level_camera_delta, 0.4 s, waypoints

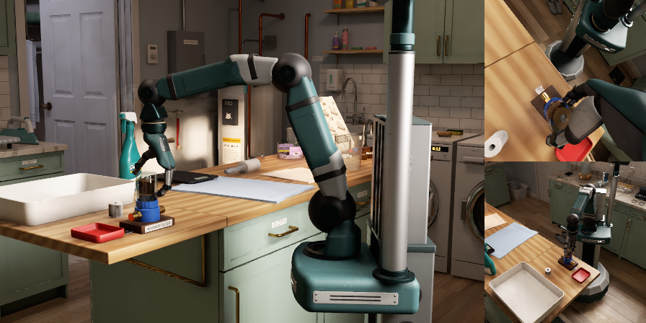R -247 301 1657, -53 80 28, 71 60 -37, 72, tips 14 3 124, 22 89 125, 4 90 125. Base. Camera 425, 0 15 99, 100 0 0

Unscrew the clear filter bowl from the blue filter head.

R499500498500556500513t501494500i499507500m500506500 B500500500
